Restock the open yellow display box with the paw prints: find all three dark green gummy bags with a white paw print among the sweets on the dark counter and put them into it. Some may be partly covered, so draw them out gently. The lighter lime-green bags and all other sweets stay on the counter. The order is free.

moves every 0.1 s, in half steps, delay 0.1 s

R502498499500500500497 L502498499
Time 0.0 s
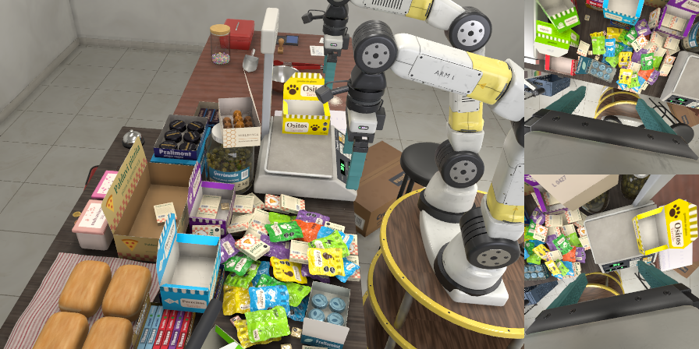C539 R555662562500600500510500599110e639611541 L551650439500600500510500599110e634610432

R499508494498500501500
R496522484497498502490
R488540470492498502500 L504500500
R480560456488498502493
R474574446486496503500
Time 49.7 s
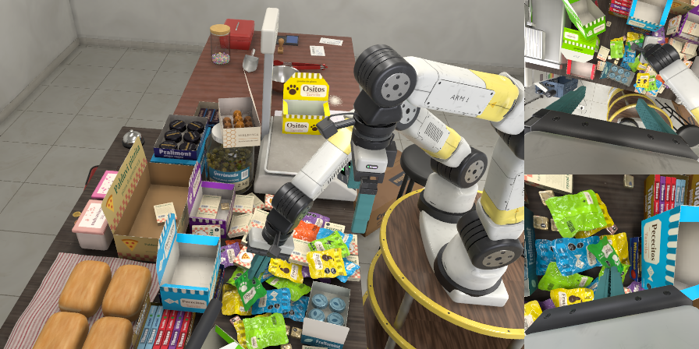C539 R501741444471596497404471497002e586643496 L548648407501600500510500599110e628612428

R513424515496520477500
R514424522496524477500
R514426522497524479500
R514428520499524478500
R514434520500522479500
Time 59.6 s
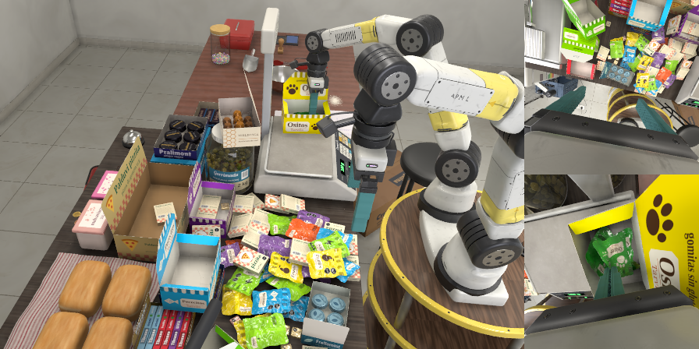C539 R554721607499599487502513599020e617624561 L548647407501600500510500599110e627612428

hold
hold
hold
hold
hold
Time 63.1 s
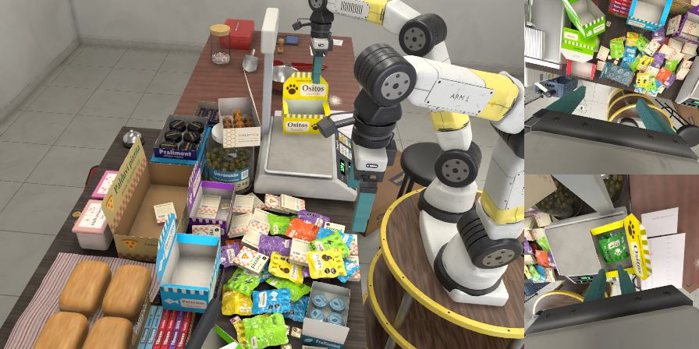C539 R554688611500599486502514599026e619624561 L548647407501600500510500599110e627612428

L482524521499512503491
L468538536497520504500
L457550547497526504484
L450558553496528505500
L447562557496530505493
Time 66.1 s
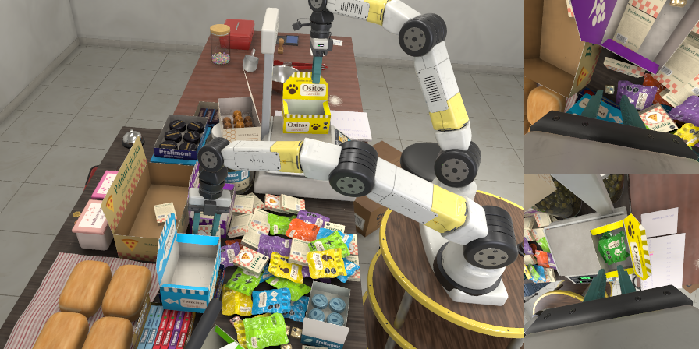C539 R554688611500599486502514599026e619623560 L465746475486598483598515509040e559668459

L490538490501500497500
L496520493
L501504497500500500500
hold
L503500498
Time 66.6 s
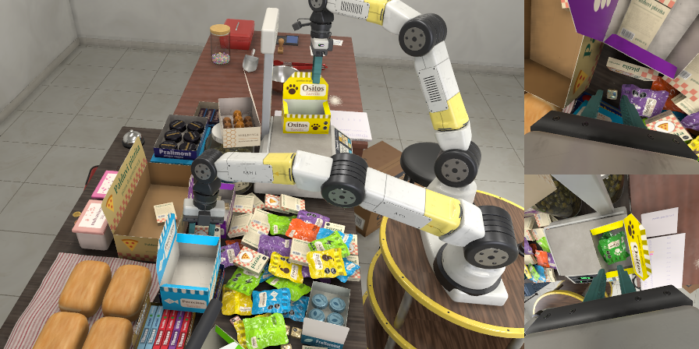C539 R554688611500599486502514599026e619623560 L463752474488598484599514509040e556674460

hold
hold
L504498495
L503498494
hold
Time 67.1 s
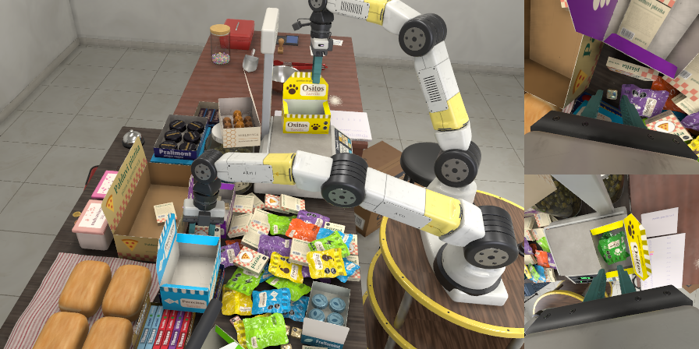C539 R554688611500599486502514599026e619623560 L463752473488598484599514509040e556674459

hold
hold
L504508495
L504516495
L502520495500498500500
L502522495
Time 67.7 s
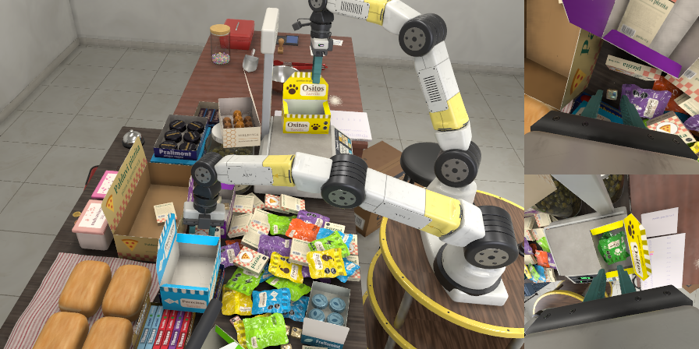C539 R554688611500599486502514599026e619623560 L463755472488598483599514509040e556675459

L502522495
L502520495
L502520495500498500500
L502520495
L503512496
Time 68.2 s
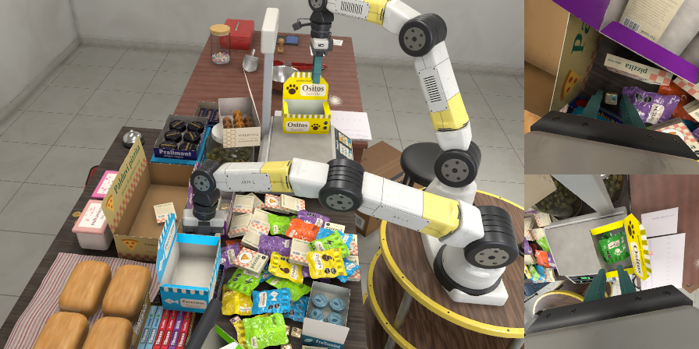C539 R554688611500599486502514599026e619623560 L463761472488598483599513511040e555678459

hold
L503504496500500500497
hold
hold
hold
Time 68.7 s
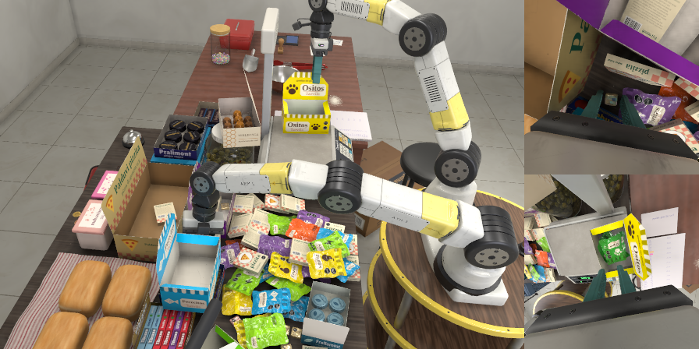C539 R554688611500599486502514599026e619623560 L463761472489598483599513511037e555679459

L503502496499500503497
hold
L503502496498500501497
L503502496500500500500
L503502498501500502497
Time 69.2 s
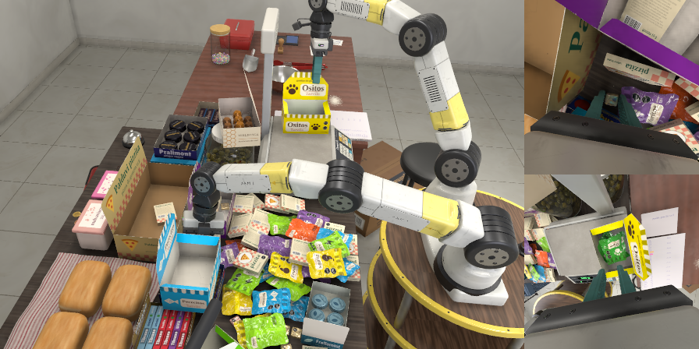C539 R554688611500599486502514599026e619623560 L463761471489598483599513511031e555679459

hold
L501502497500500500497
hold
hold
hold
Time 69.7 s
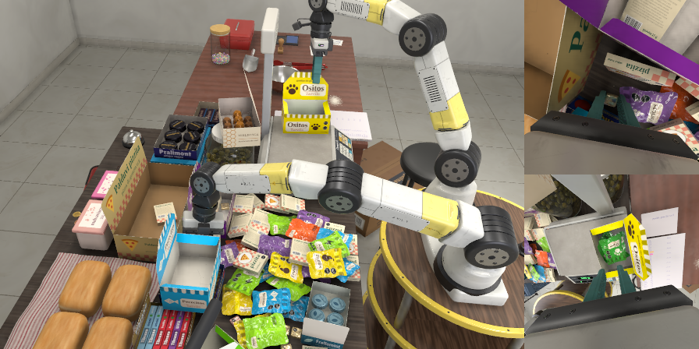C539 R554688611500599486502514599026e619623560 L463761471489598483599513511027e555679459

hold
hold
hold
L508486502499498503500
L512472505500494504500
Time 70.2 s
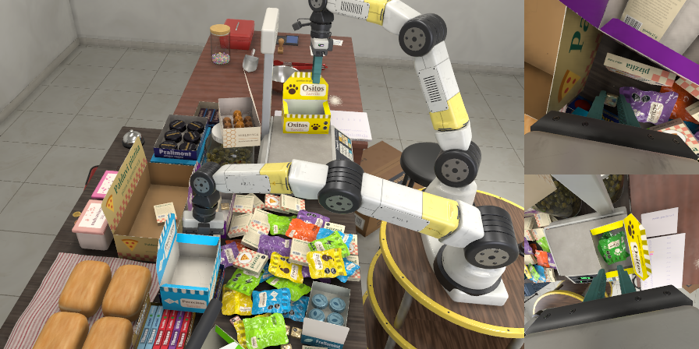C539 R554688611500599486502514599026e619623560 L463761472488598483598514511027e555677459

L516464507500490504500
L516468507499486503500
L512480505499484503500
L510492501501482502500
L512496500500482500500
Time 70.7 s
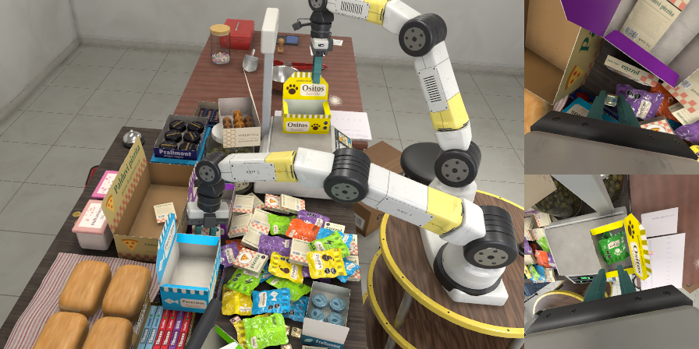C539 R554688611500599486502514599026e619623560 L466754474488597481596517524027e558671460

L512496500500482500500
L513498502501482502500
L512498500501482502500
L510496501500482500500
L509498500498482501500
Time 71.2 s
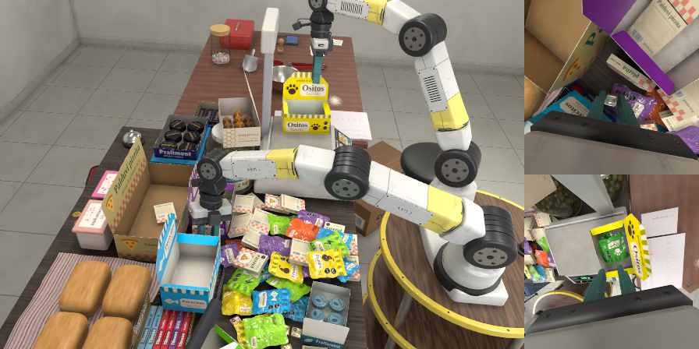C539 R554688611500599486502514599026e619623560 L468754474490597479590517540027e558671462

L512498500499482503500
L512496500501482502500
L512496500500482500500
L512498500498482501500
L512496500499482503500
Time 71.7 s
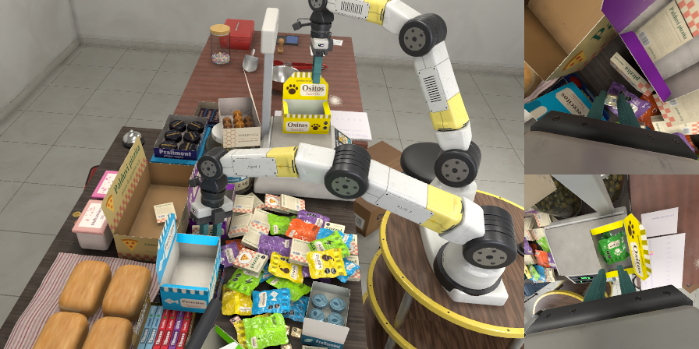C539 R554688611500599486502514599026e619623560 L470754475493597477581519555027e558671464

L512496500499482503500
L510496501499482503500
L510498501498482501500
L512498500498482501500
L512498500499484503500
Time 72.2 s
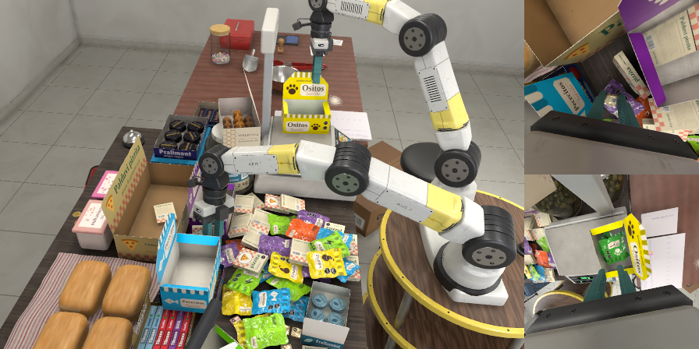C539 R554688611500599486502514599026e619623560 L473753476495597474570521568027e559671466

L512496500499484503500
L511496499499482503500
L509502500501484502500
L508504498500486500500
L507508496498488501500
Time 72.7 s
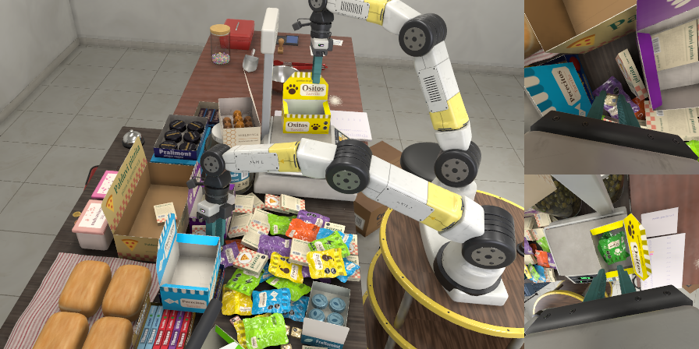C539 R554688611500599486502514599026e619623560 L475753476498596473559523577027e559671468

L505508497498490501500
L505508497498490501500
L507510496498492501500
L507510496500492500500
L507508496501492502500
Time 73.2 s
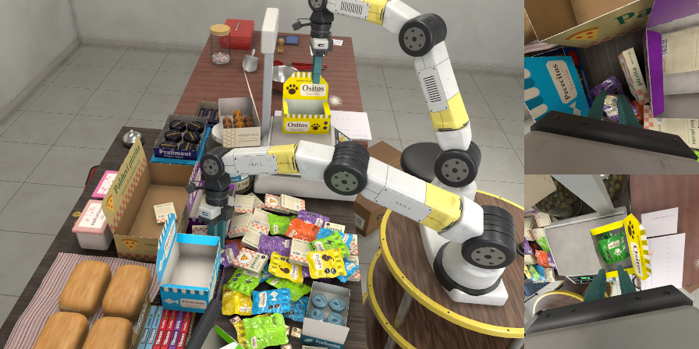C539 R554688611500599486502514599026e619623560 L476756476499596472552525582027e559673469

L504506495
L503500498500498500500
hold
hold
hold
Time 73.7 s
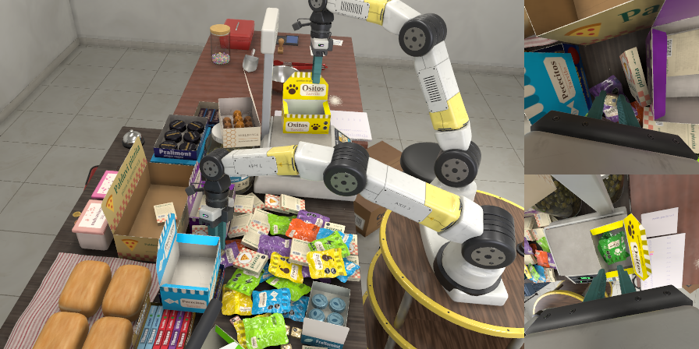C539 R554688611500599486502514599026e619623560 L476757476500596472550525583027e559673469

hold
hold
L503500496500500500509
hold
hold
L503498498
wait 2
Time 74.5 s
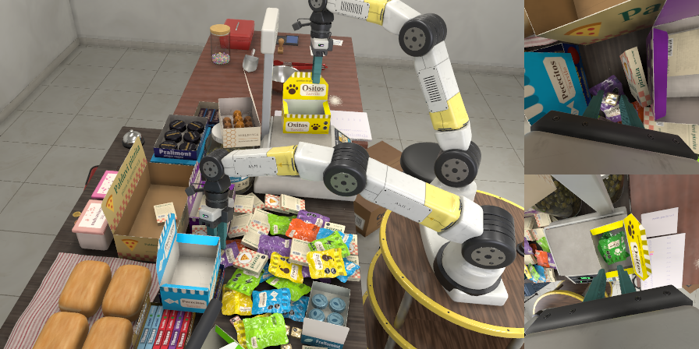C539 R554688611500599486502514599026e619623560 L476757476500596472550525583036e559673469

L502498499
L504484503
L504468507
L501452511
L502446512
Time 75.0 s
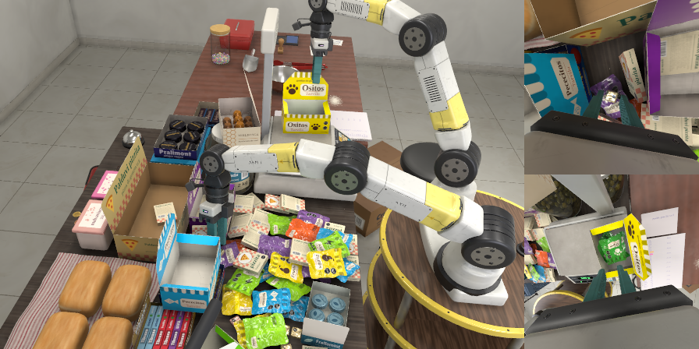C539 R554688611500599486502514599026e619623560 L476751478500596472550525583036e559672470

L510438510501500502500
L519430505504500503505
L534422495508498502500
L550422483511496503509
L561422475514496504500
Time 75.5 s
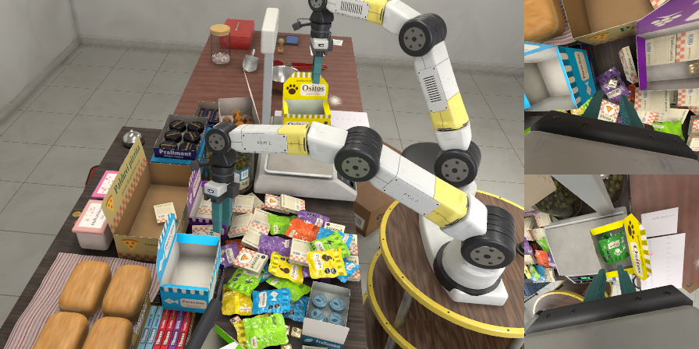C539 R554688611500599486502514599026e619623560 L484730477497597478548521585045e567654466

L565422473515496503510
L561424475515494503500
L558428477513494502500
L547442478510496501500
L534460483507498501500
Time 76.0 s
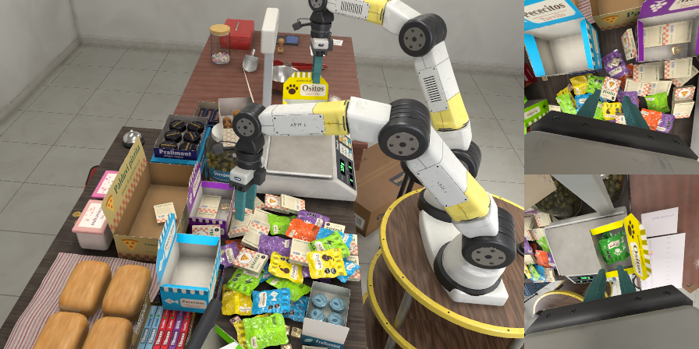C539 R554688611500599486502514599026e619623561 L498713472495599488544512589049e584632453

L520478491504500500500
hold
hold
hold
hold
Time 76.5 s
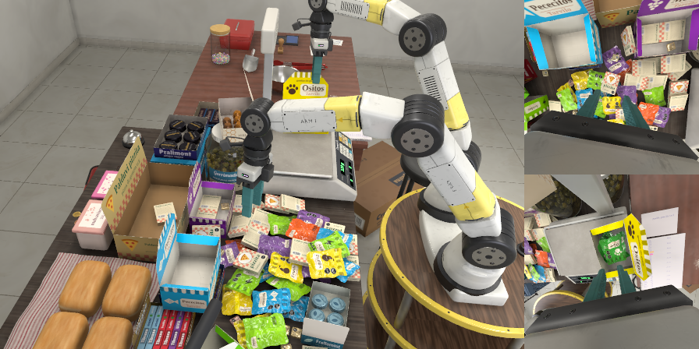C539 R554688611500599486502514599026e619623560 L500711471495599490544511589049e587630451

hold
hold
hold
hold
hold
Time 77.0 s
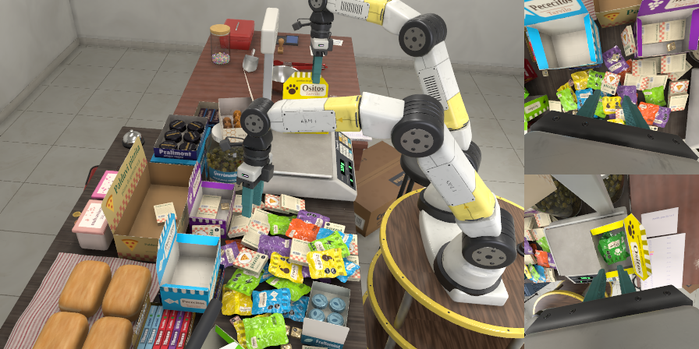C539 R554688611500599486502514599026e619623560 L500711471495599490544511589049e587630451

hold
hold
hold
hold
hold
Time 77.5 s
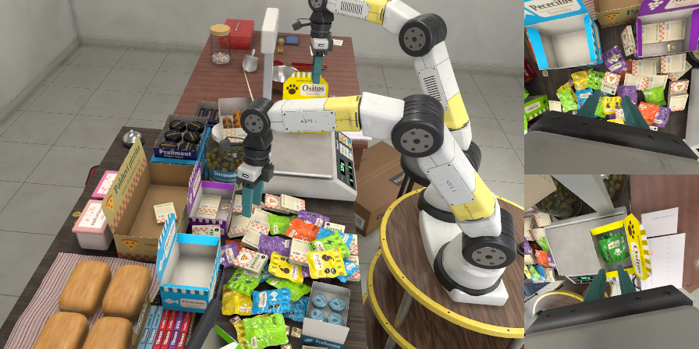C539 R554688611500599486502514599026e619623560 L500711471495599490544511589049e587630451

done
